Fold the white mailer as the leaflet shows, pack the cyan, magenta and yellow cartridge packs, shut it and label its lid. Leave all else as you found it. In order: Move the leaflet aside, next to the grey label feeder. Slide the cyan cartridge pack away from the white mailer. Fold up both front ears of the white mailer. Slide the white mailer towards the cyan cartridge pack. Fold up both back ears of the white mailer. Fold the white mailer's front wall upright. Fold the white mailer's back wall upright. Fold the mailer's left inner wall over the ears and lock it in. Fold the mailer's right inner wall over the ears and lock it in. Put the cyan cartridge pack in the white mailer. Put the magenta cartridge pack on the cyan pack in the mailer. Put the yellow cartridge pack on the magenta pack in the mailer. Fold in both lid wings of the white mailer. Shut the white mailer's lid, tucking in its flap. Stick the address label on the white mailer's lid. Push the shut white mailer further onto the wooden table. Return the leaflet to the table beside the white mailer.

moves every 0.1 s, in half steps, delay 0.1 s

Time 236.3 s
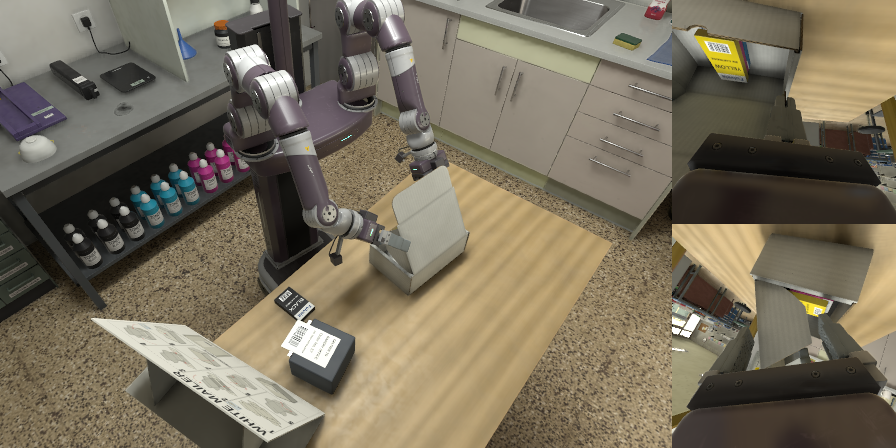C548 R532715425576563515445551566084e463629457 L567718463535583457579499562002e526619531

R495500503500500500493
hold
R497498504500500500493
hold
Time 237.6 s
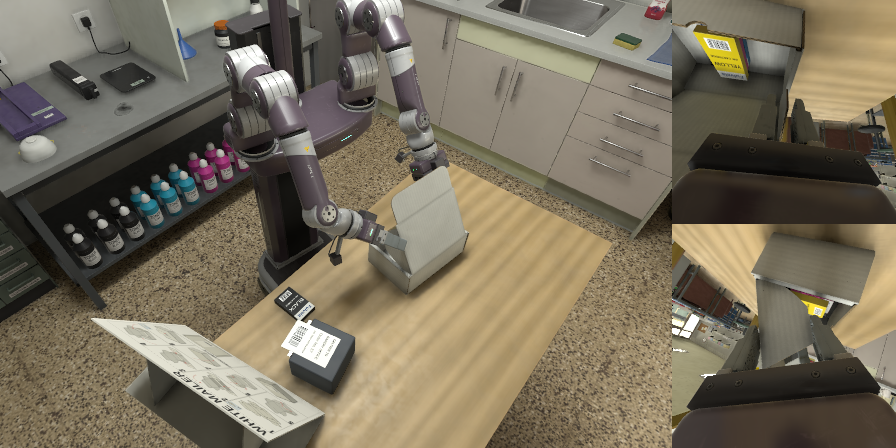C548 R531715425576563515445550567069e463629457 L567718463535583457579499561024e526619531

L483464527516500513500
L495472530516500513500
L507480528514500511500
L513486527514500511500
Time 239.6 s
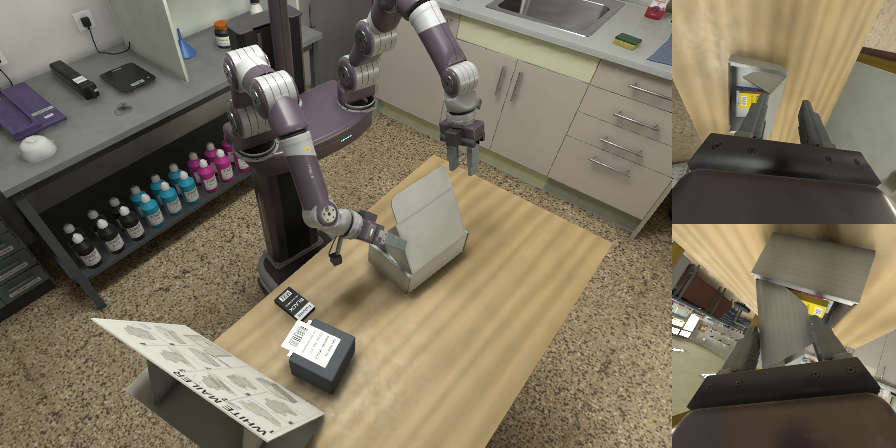C548 R531715425576563515445551566069e463629457 L576686457519596477564471429044e533600525

L439498444
L433500445
L452500463498498500500
hold
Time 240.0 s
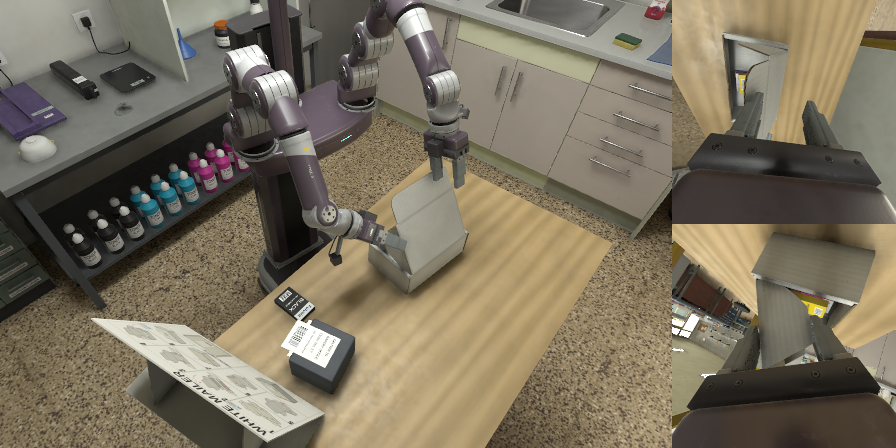C548 R531715425576563515445551566069e463629457 L563686445519595477560470426056e529602519

L498498500
hold
hold
hold
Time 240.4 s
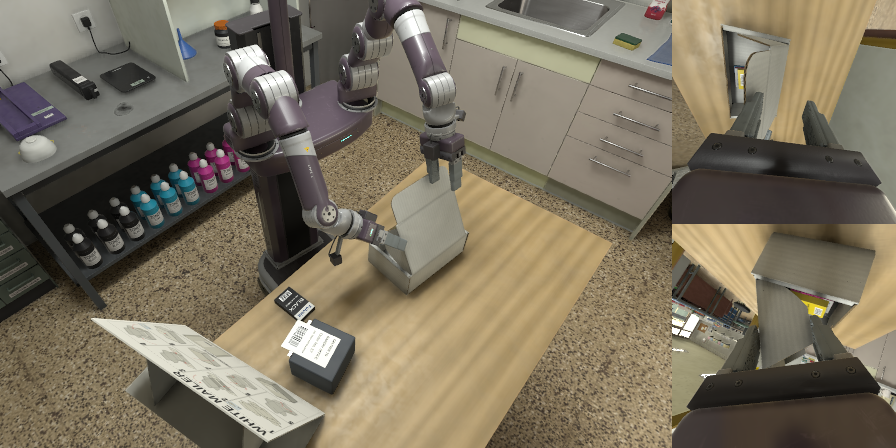C548 R531715425576563515445551566069e463629457 L563686444520595477561469427056e528603518

L494514519
L490530535502502502500
L485540536505502505500
L484548532509500506500
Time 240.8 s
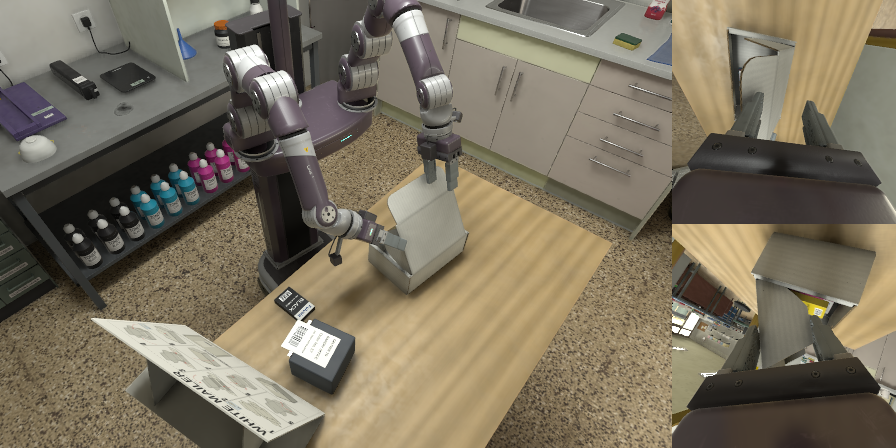C548 R532715425577562515445552566069e463629457 L561689448518595476561470426055e528602520

L490556523509500506500
R498498500 L496558511
L506556501508500503500
L512552492509500506483
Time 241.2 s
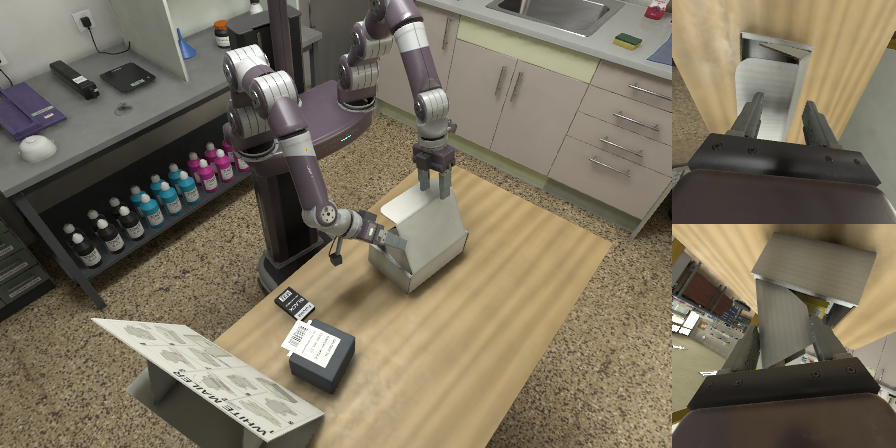C548 R532715425577562515445552565069e463629457 L559700451515597480562475425055e529603517

R498498500502502502500 L514546488507502505500
L515538486504502503500
L507526495
L504514501
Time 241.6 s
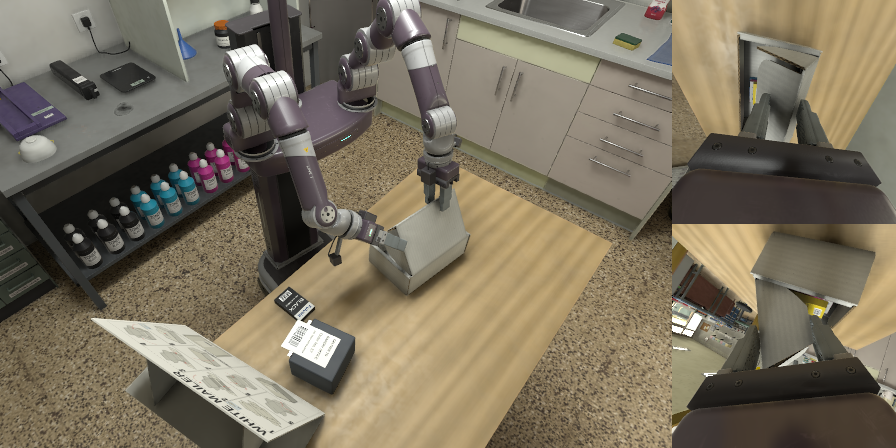C548 R532716425577562514446552567069e463629457 L562708448511598485562481424039e533609510

L502508502500500498497
L499506504500500500496
L499506504
hold
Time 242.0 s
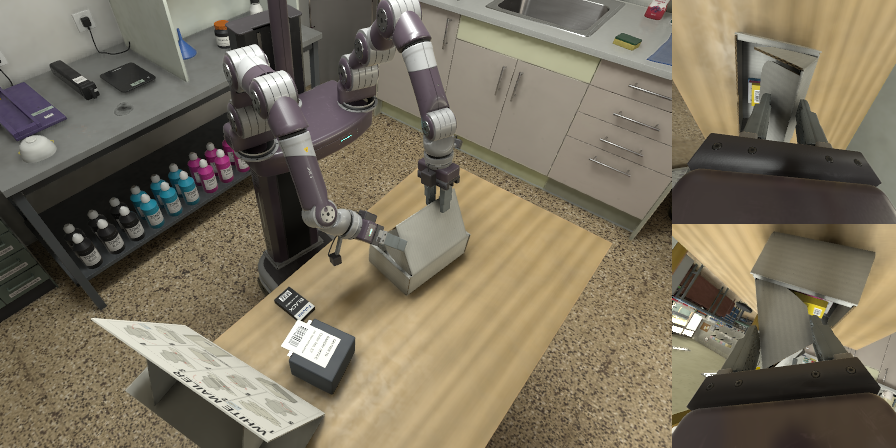C548 R532716425577562514446552567069e463629457 L562708448512598484562480424037e533610509

L499506504502498500500
hold
hold
R497496504502498502521
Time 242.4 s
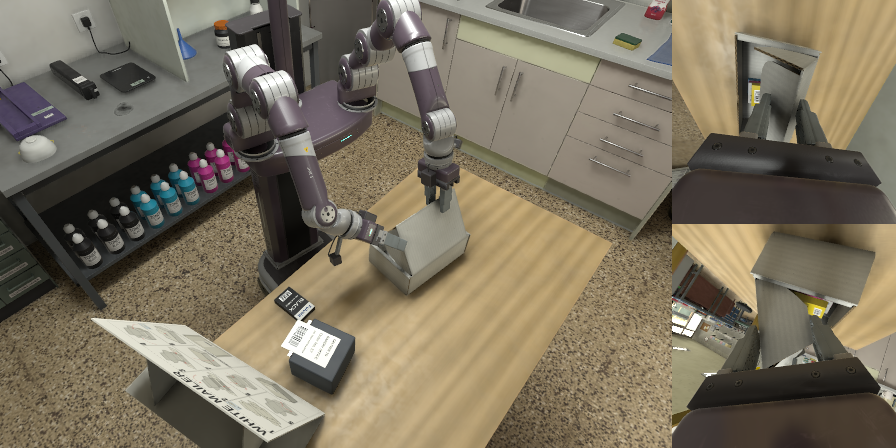C548 R532716425577562514446552567069e463629457 L562708448512598485562480424037e533610509

hold
hold
hold
R502500502
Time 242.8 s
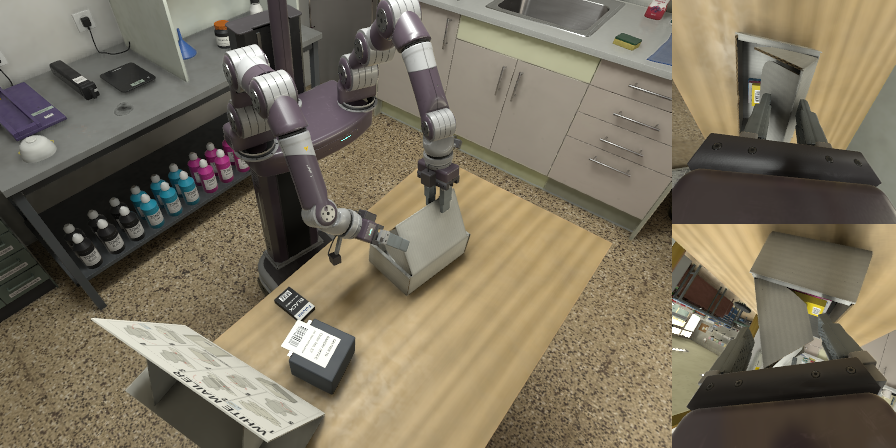C548 R531715425576563515445551567090e463628457 L562708448512598485562480424037e533610509

hold
R496498499
R473494481 L502506502498502500500
R450492462502502498493 L502508500496502497500
R448490462521512494500 L499514506495502495500
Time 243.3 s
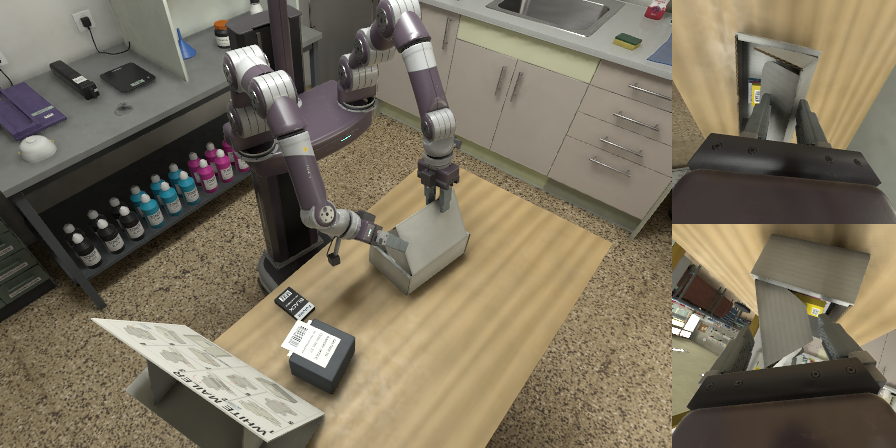C548 R529715423576563515445551567090e462628456 L562708448513598484561480424036e533610509

R458490474543524487500 L494520511491500492503
R465490479552530485493 L491526517488500490500
R467490482552532485500 L491528519486500487500
R473490483545526488493 L493524517484498485500
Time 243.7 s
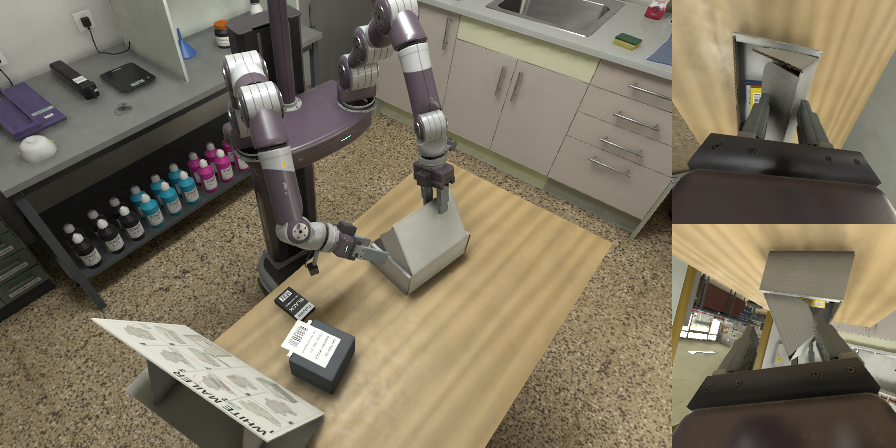C548 R519713416583553518460535585076e456631449 L561712449518596478559471425040e531609511

R478490486539522489500 L497520516484498487500
R480492488534520490493 L496518511486500487500
R476492486536520490500 L494518511486500489500
R473490483539522489500 L490520508484500489500
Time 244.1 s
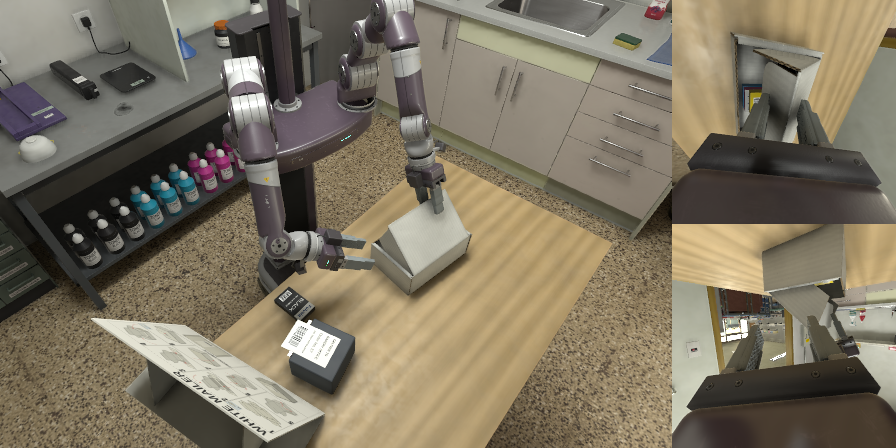C548 R514711413590540516479509597062e451634445 L559716452527590467556457429040e529608512

R469490480543526485493 L490522510484500489500
R467490480550530485500 L492522511484500489500
R463490477553532485493 L494522509486500489503e483538525
R460492473553530485500 L494520509488500490500
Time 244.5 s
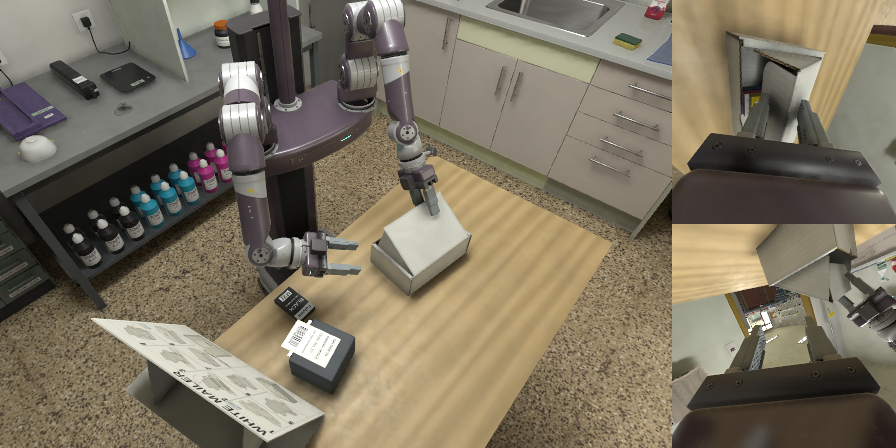C548 R508710408596527509497478598055e446637441 L557720454534584457552445435040e525616520

R455492467553530485492 L494518509493500495507
R449494466553532485500 L494512509507500505500
R447494466550530485497 L494508511520500516506
R451496467543526485500 L494506513523500518500
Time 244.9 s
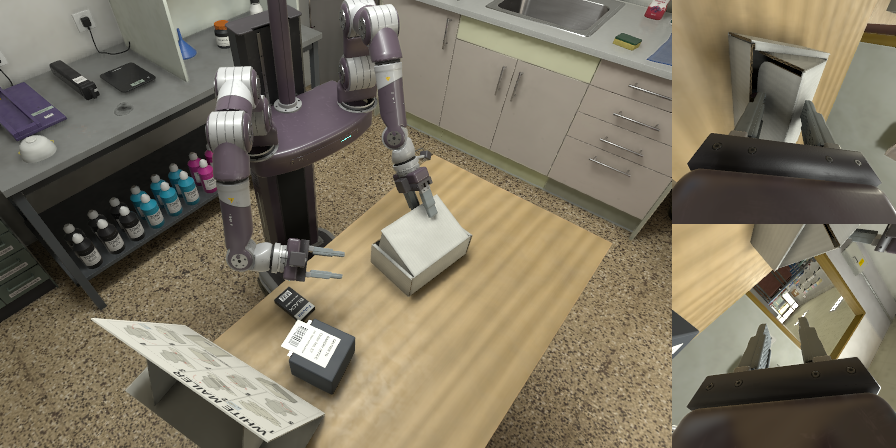C548 R498708401599515495513441580040e439640439 L556724455536581454550442436051e523620521

R453498469539524489500 L494504511521500518500
R454498471536522490500 L496504511521500516507
R456496474532520490500 L494508513520500514500
R458498474530518491500 L496508513516500511500
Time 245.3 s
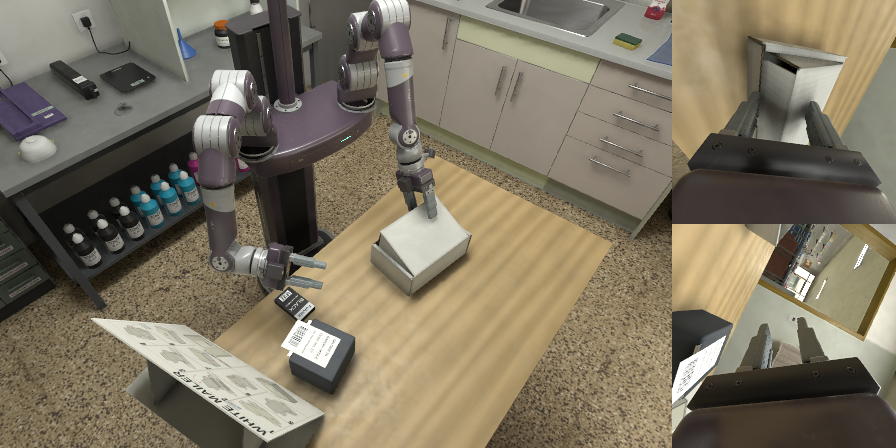C548 R487708394598510480520419555037e433641437 L555724457526591468557459429064e528611511

R456498474530516491495 L493510515516500513505
R441500465536522490500 L491512515518500515500
R425502454545528488497 L487516514517500517500
R423512452552530485500 L490520512516500515500
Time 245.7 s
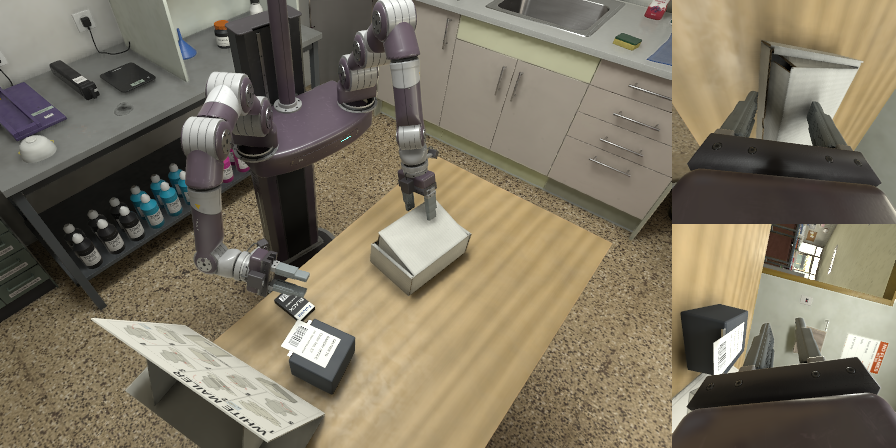C548 R477708387595510469519407530032e427642437 L554726459518596478560472425070e531611508

R433526457550530485500 L492520509514502513500
R451542469534522490500 L495522505511502508500
R467558482 L497520504507500505500
R483574493 L500518502
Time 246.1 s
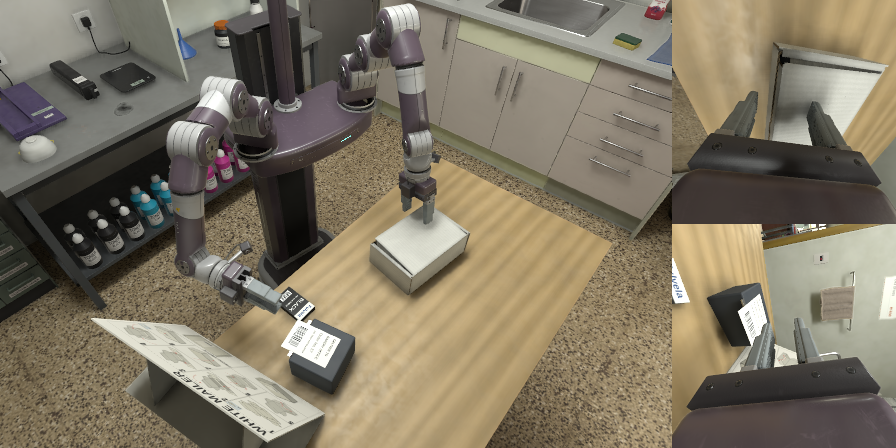C548 R463714378588513455512401494030e419645435 L552730460510599488561484422070e533614505

R494582499 L500514502
R502558502 L502510502
R504524503
L501484504
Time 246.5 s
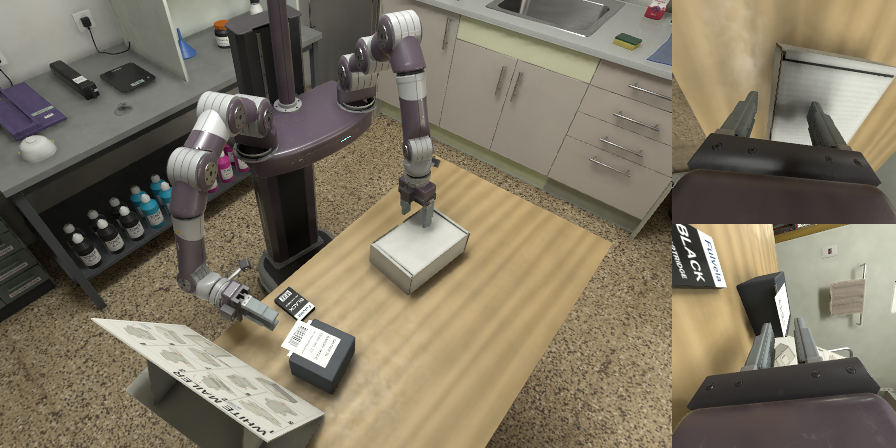C548 R460729376588513454512401493030e417659432 L552733460509599489562486422069e534617503

L502462502500500502487
R499496504 L506450489496500499500
L515452472492500497481
L522456457489500496500
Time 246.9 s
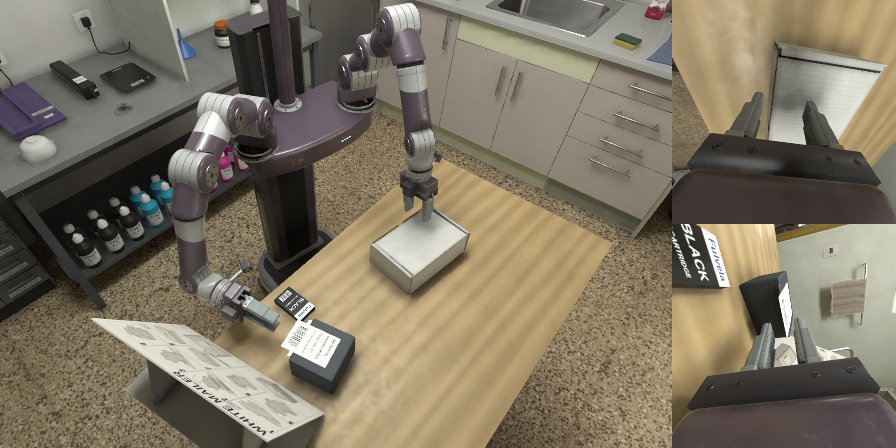C548 R460729376588514454512401494030e417660432 L553726459509599488561485423056e533613506

L528460448485500495481
L530462446485500495500
L530462446485498495481
L528460446485498493500
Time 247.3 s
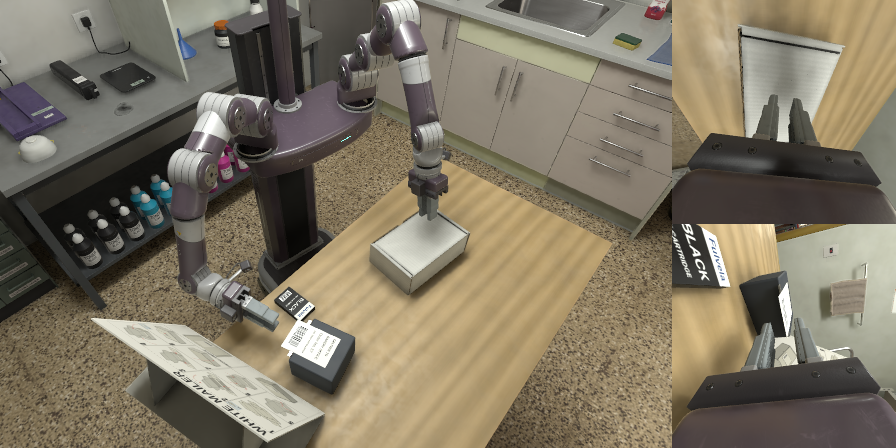C548 R460729376588514454512401494030e417659432 L558718448512597479561476424019e533612507

L526462448485500493500
L519474465489500496500
L508488487
hold
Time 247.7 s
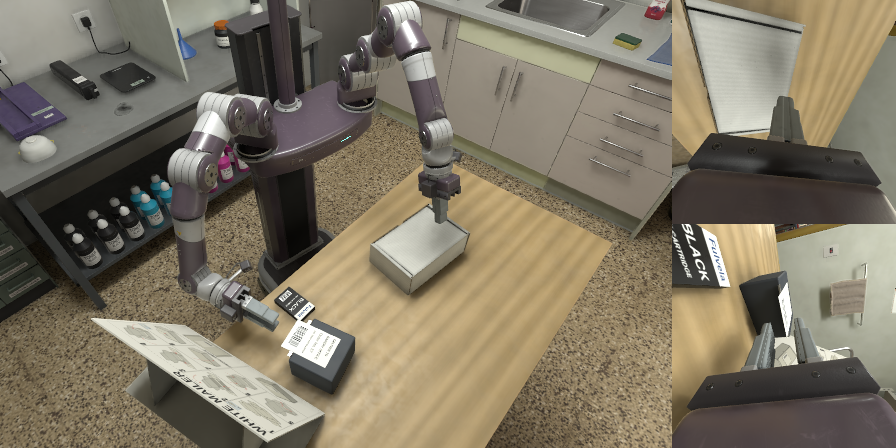C548 R460729376588514454512401494030e417659432 L563711438516594470560467428000e534613507

hold
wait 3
R502496502 L501500504
hold
hold
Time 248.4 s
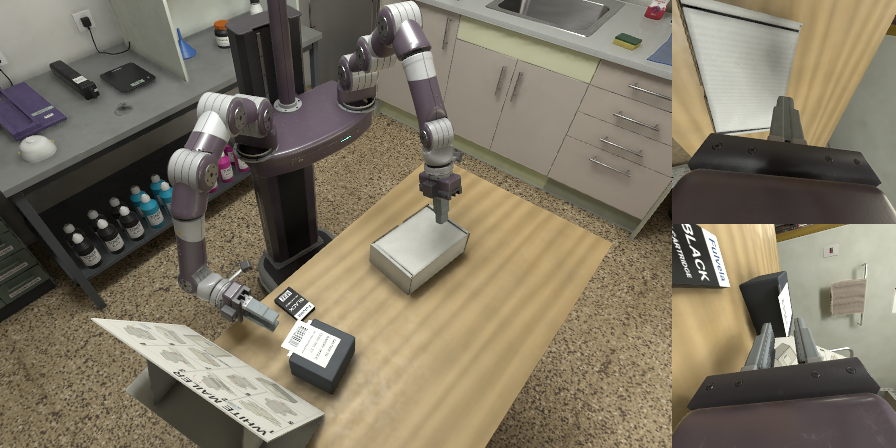C548 R460729376588514454512401494030e417659432 L564711437516594469560466428000e534613507

hold
R515500497
R528502491500498500496
R533504488
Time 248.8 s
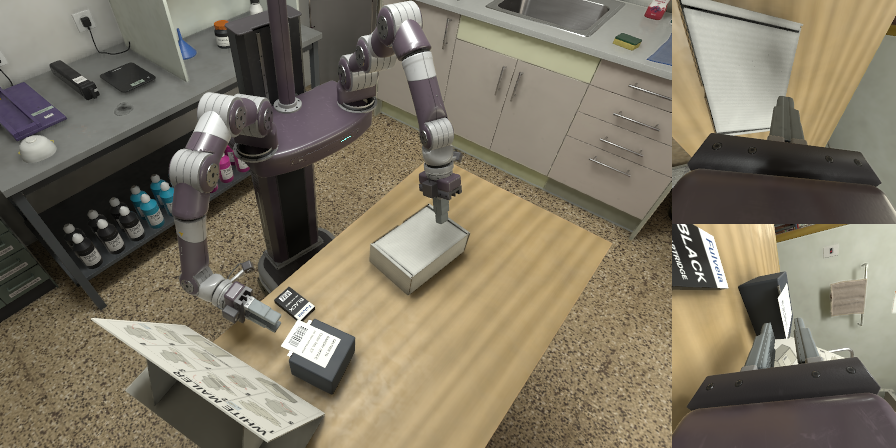C548 R463730376588514455512401494030e418659432 L564711438516594469560466428000e534613507

R533502488500500500496
R530502489e524512500 Le500500498
R528502489
R517500495
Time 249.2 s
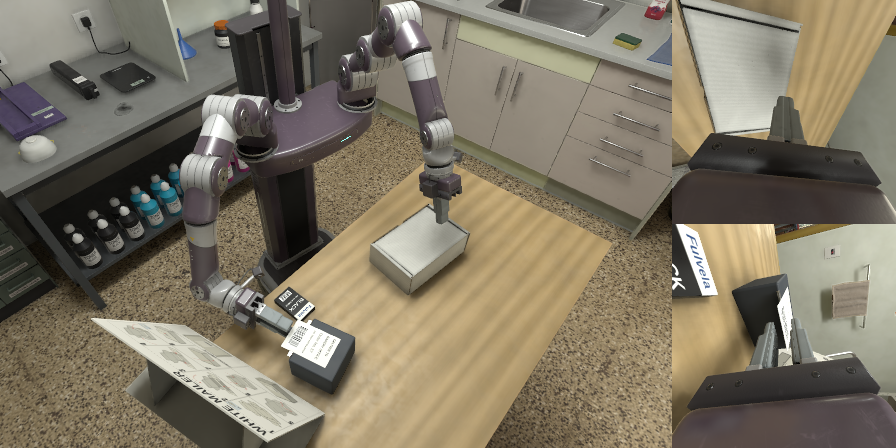C548 R469731372588514455512401493022e423662430 L564711437516594469560466428000e534613507

R506498499
hold
R500496502500500500478
hold
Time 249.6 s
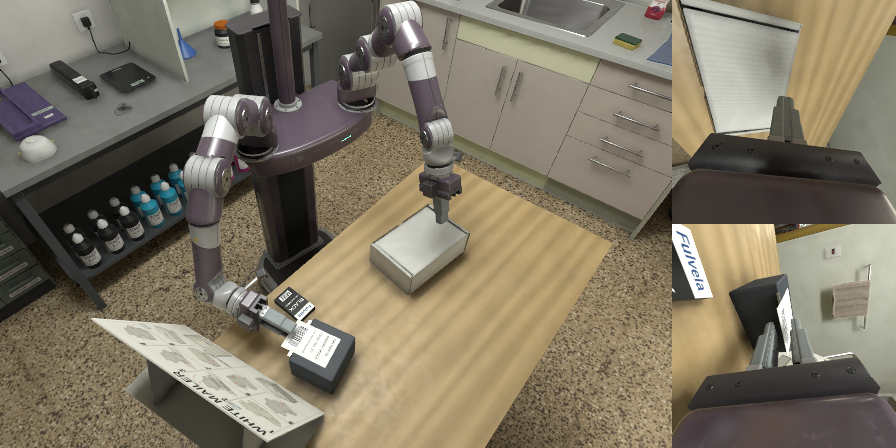C548 R471731372588514455512401493022e425662430 L564711437516594469560466428000e534613506

hold
hold
R499502504
hold
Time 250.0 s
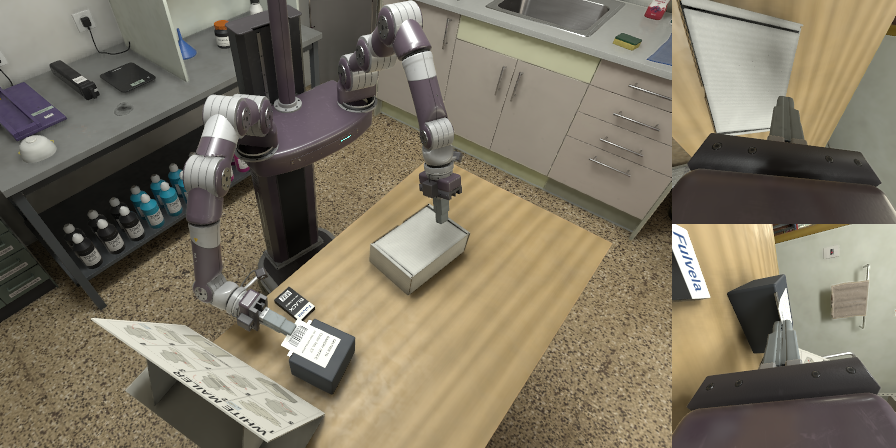C548 R471730372588513455511401494000e425662430 L564711438516594469560466428000e534613506

hold
R497490506
R495474507
R490454508
R490442510
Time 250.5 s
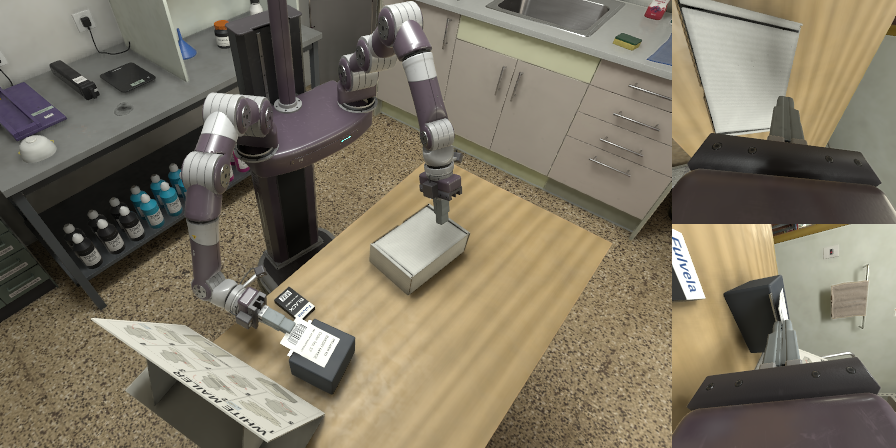C548 R470727372588514455512401493000e424660431 L564711437516594469560466428000e534613506

R503440519 L501498504
R519446530500502500500
R546462549500508500500
R569480567498510500500
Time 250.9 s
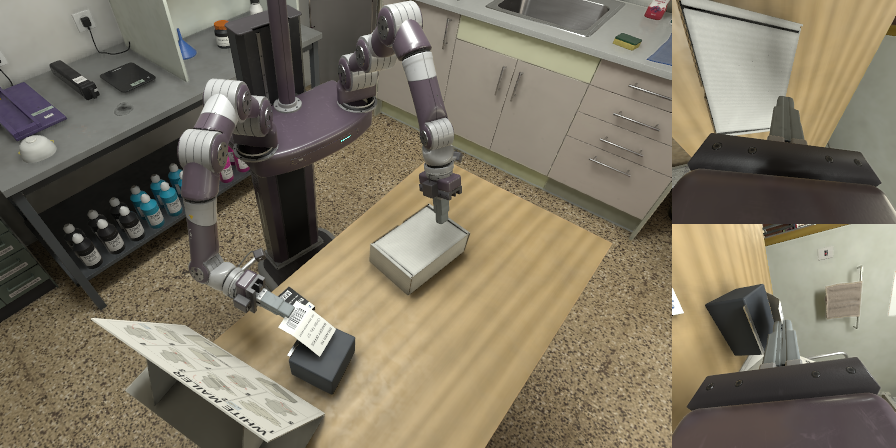C548 R472716376587514453512401493000e425648434 L564711438516594469560466428000e534613506

R581490578498512500500
R585492578500512500500
R588496577500512498500
R590498575500512498500
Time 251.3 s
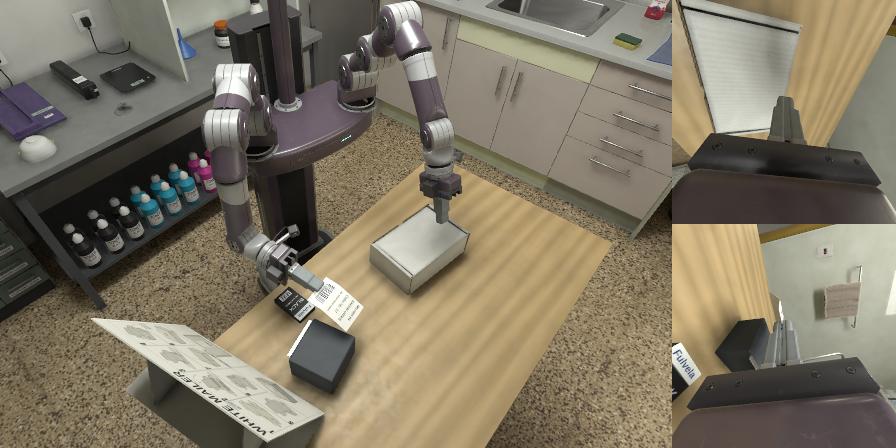C548 R489714392582514445512401492000e438640440 L564711438516594469560466428000e534613506

R590498573500512500500
R591498571498512500500
R593500572498512498500
R592500574500510498500
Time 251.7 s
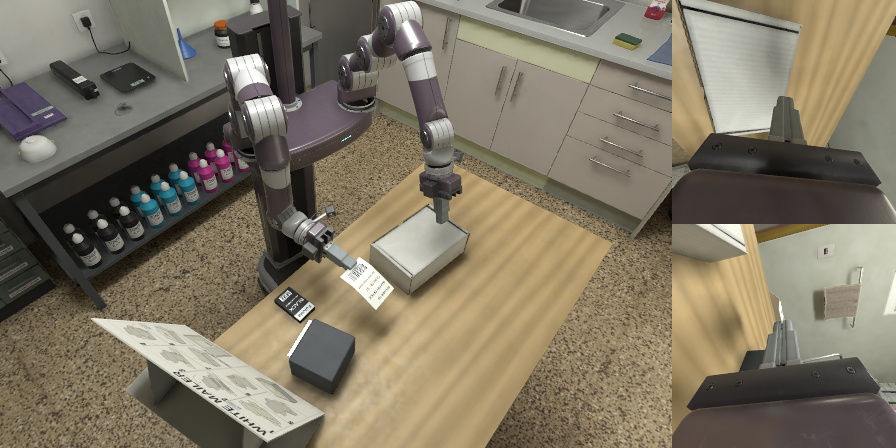C548 R508714407577514437511401491000e458638448 L564711438516594469560466428000e534613506

R590500575500510500500
R584500576500512500500
R573502578500512500500
R563504580500510498500
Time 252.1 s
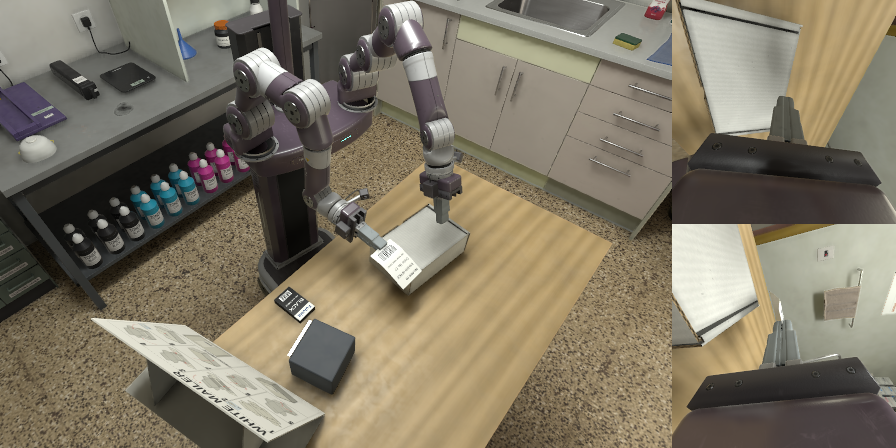C548 R527715422571514431510401490000e479638463 L564711438516594469560466428000e534613506

R550504582500510498500
R542506585500510500500
R537508586500510500500
R532508579500508500500
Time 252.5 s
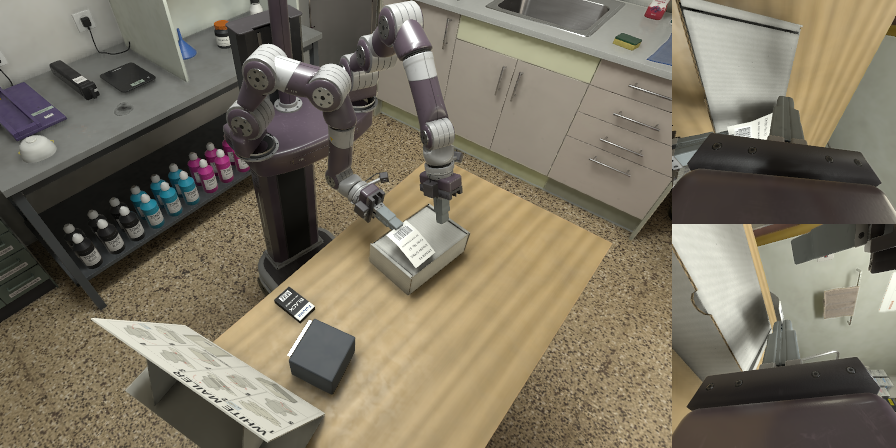C548 R537716440566514426509401490000e492640483 L564711438516594469560466428000e534613506

R519504550
R507500519502502500500
hold
R496498497500500500500
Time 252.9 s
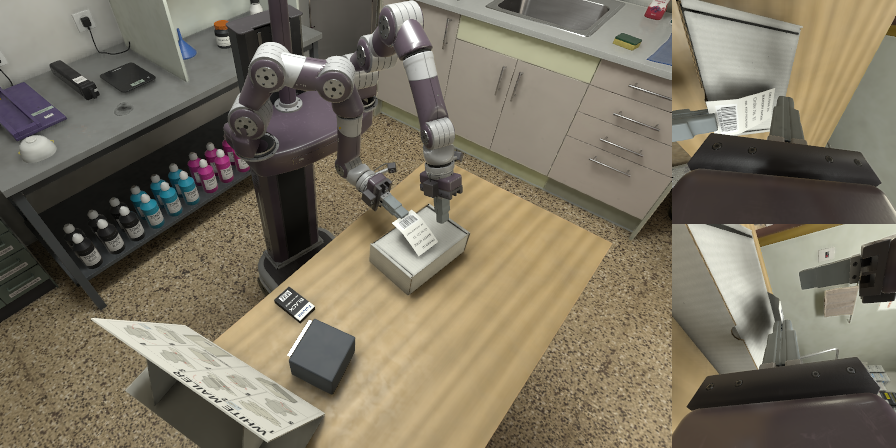C548 R541717448563514424509401489000e496641494 L564711438516594469560466428000e534613506

R498500500 L496500499
R502510500 L487514494504500503500
R508522501 L475528483507498505500
R506528501500498500500 L469536478507498507500
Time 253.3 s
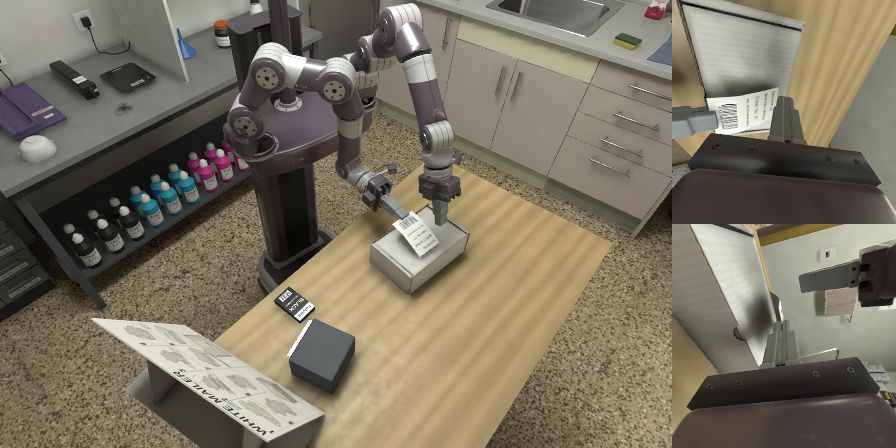C548 R541719448563514424509401489000e496642494 L562714437515595471561468427000e534614505

R504526503 L471536479507498507500
R499522504 L475536481507498505500
R497518504 L480536486
R498510502 L489538494502500502500
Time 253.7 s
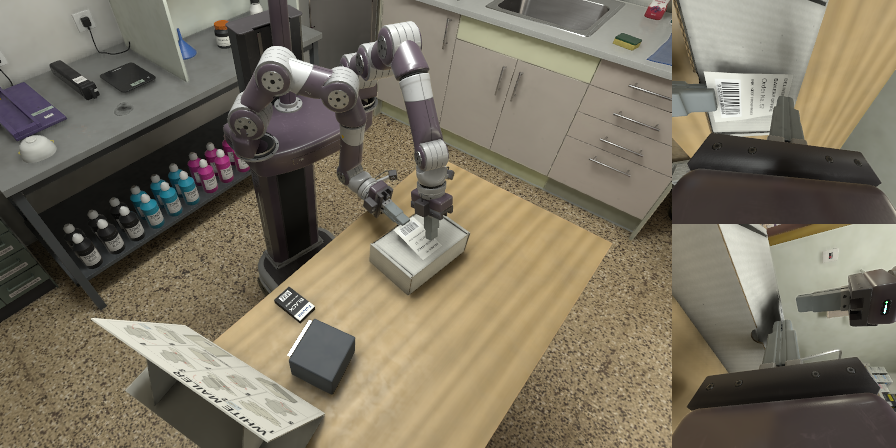C548 R542724448564514424509401489000e498648494 L557722432511597477563475427000e533621498

L494538499
L498530502
L500520502
R498498502 L500512502
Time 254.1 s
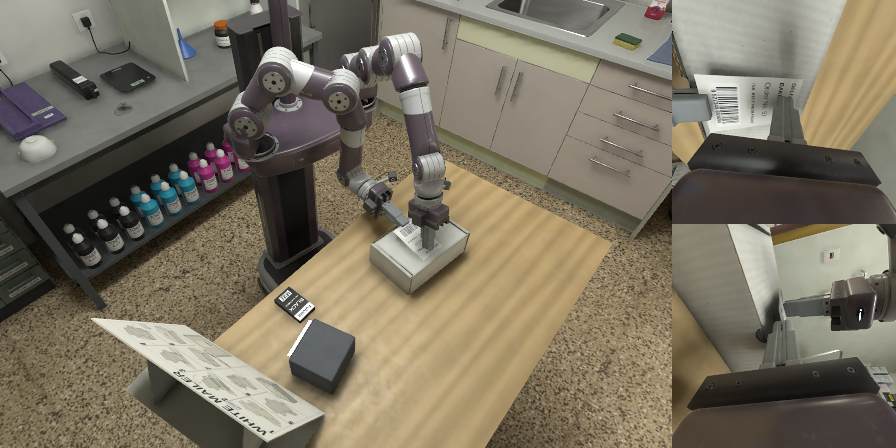C548 R542726448564514424509401489000e499649494 L556729432510597477564476427000e533626495

L498508500
hold
hold
R498496502500500498513
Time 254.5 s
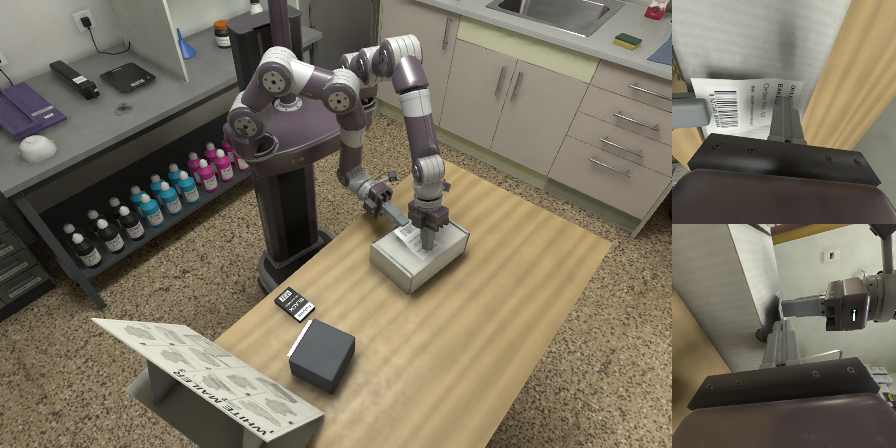C548 R542726448564514424509401489000e499649494 L556730432510597477564476427000e534627494

R497494504
R485492518
R468490529
R454494510
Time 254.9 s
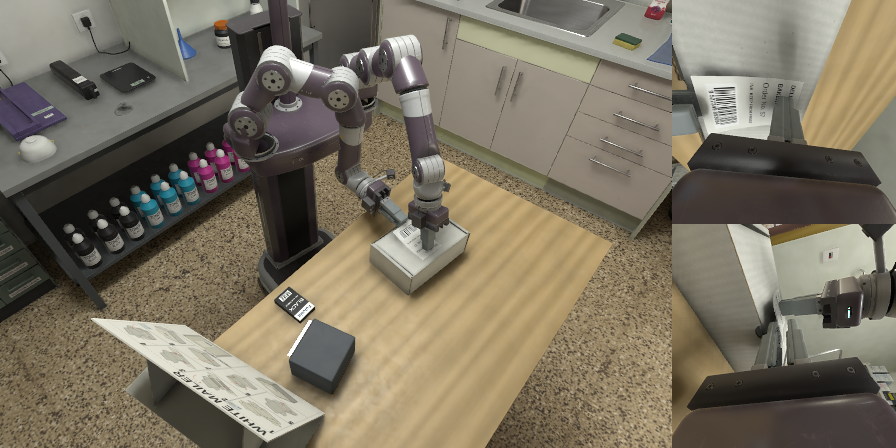C548 R540724451564514424509401489013e498648495 L556730432510597477564476427000e534627494

R443496478 L498502502
R436498458 L495494503
R439498456 L490488508
R460498474 L480486523
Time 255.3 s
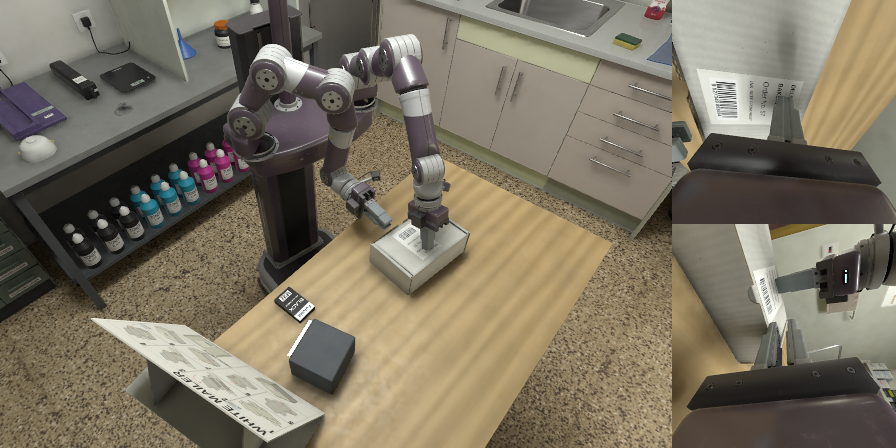C548 R528724446564514425509401489013e495647491 L556730432510597477564476427000e534627494

R483496493 L471490535
L473496536
L481504527
L490510512
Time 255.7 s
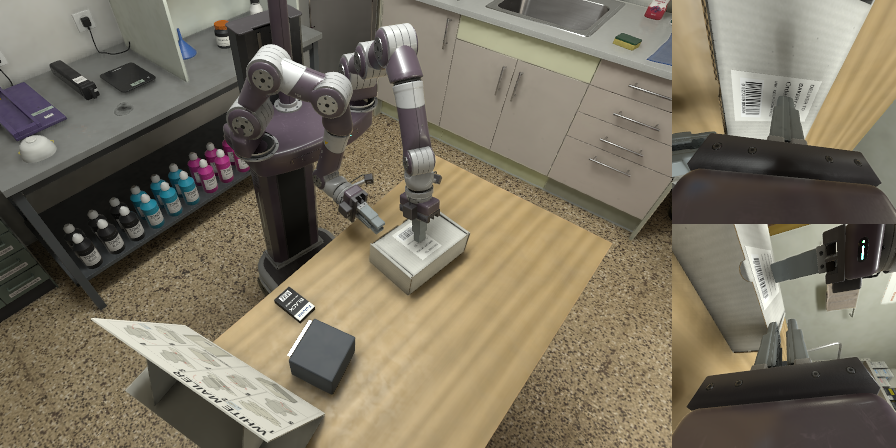C548 R525724444564514425509401489013e493647487 L551729438510597477564476427000e531622497

R500500500 L495514503
L498512502
hold
L495496505
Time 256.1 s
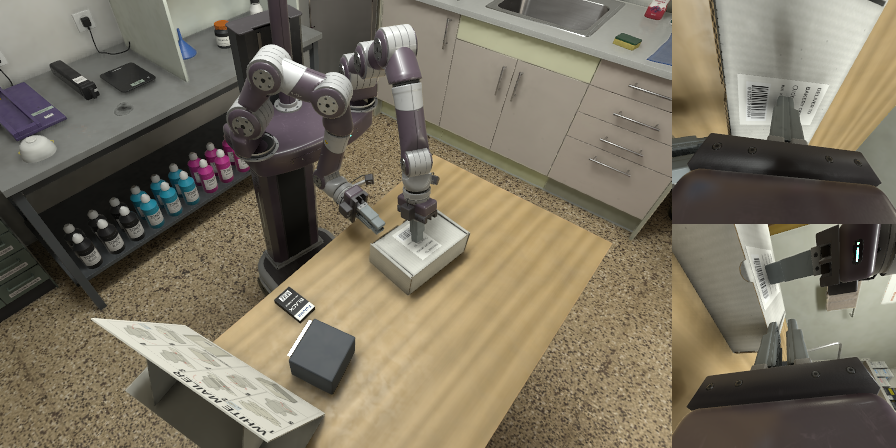C548 R525724444564514424509401489013e493648487 L550731439510597477564476427000e531622497

L492486511
L482484523
L472488533
L472498533
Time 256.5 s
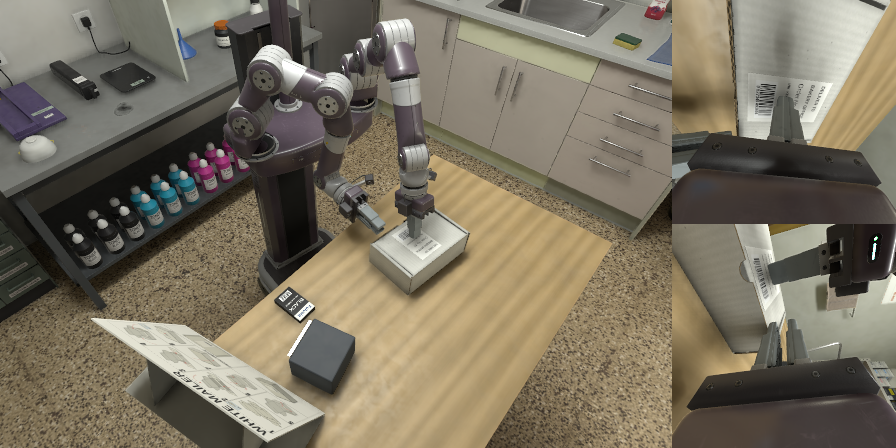C548 R525724444564514424509401489013e493648487 L548729442510597477564476427000e530619499

L479506525
L489512514
L495516505
L498512500
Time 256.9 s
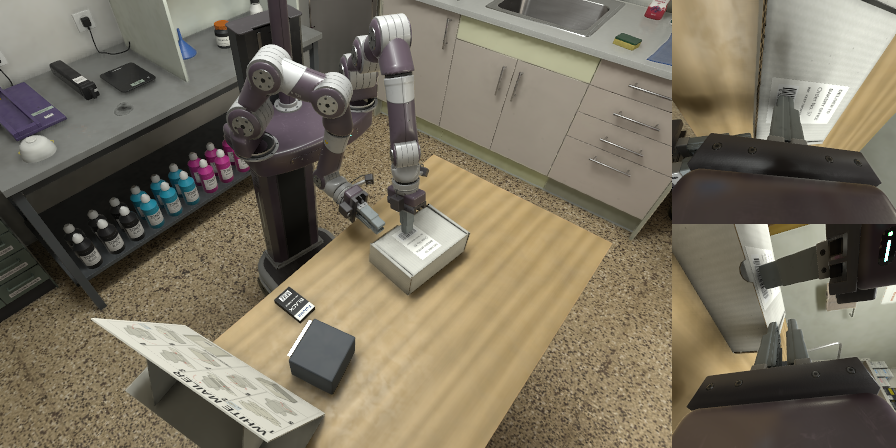C548 R525724444564514424509401489013e493648487 L544730446510597477564476427000e528617500

L498506500
hold
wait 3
R498500500
R498500498
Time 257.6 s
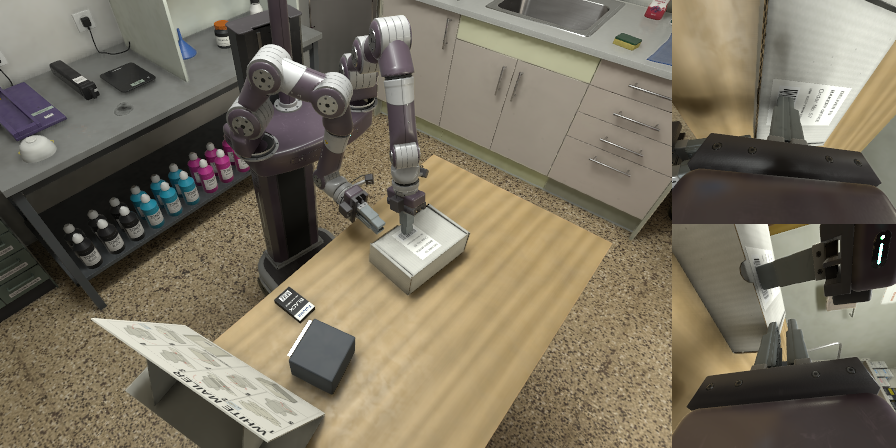C548 R525724444564514424509401489013e493648487 L544731446510597477564476427000e528618499

hold
R498498500
hold
hold
R475484479500500500496 L498486502
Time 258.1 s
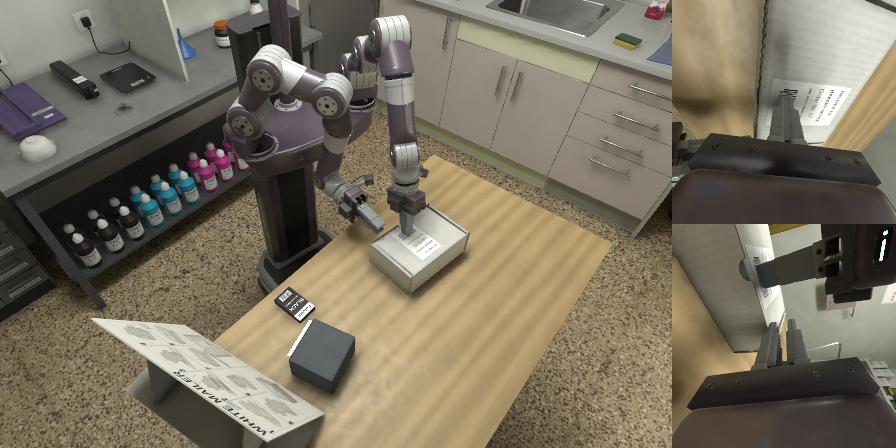C548 R525724444564514424509401489013e493648486 L544731446510597477564476427000e528618499

R449470458500500500494 L497468504500496500510
R436462450 L492466511499480504509
R436462452498500500495 L488478520497460508507
R438462452 L487490526499450508500
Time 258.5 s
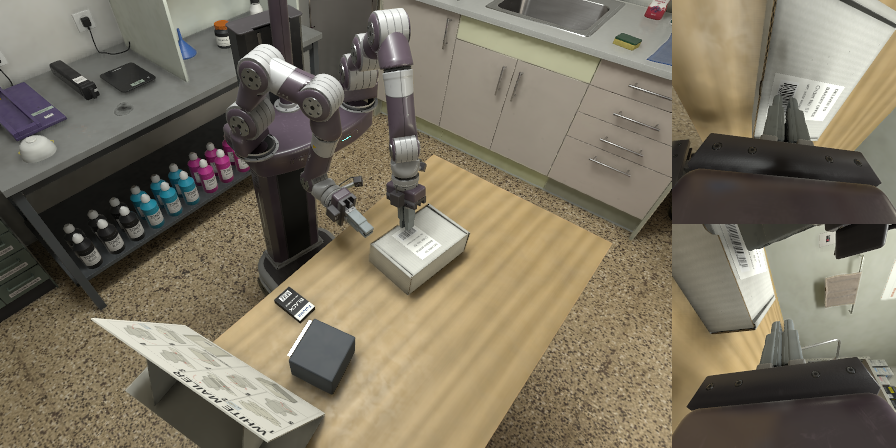C548 R515718435564514425509401489000e487643477 L543726448511597478571477434010e527615502

R443468453499500504500 L489494526499450508508
R470496462500498522500 L487496526498450510500
R500526476503494541500 L487498526498450510509
R515538486503490549500 L489498528498448510500
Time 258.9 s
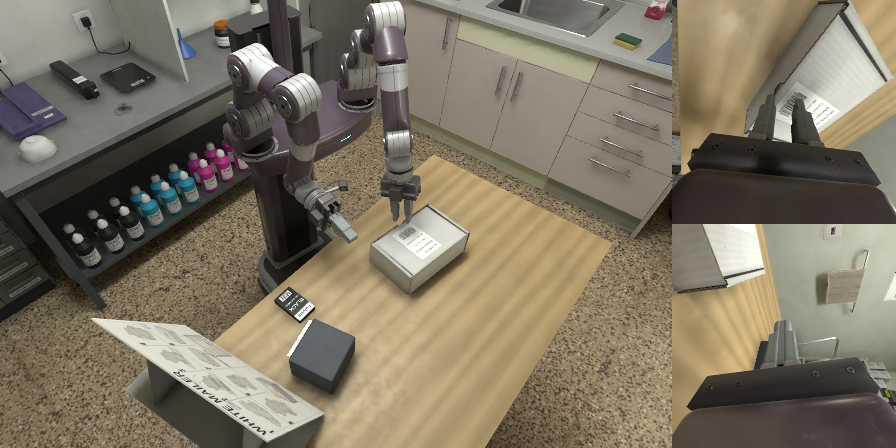C548 R506715426563521426520403489000e475636465 L540725453512597481592482465034e525612505

R512538492505488552500 L489496528498448510509
R507532495505486552500 L487496528498450510500
R502528500505482552500 L485496528498450510508
R497526506507478550500 L485496528498450510500
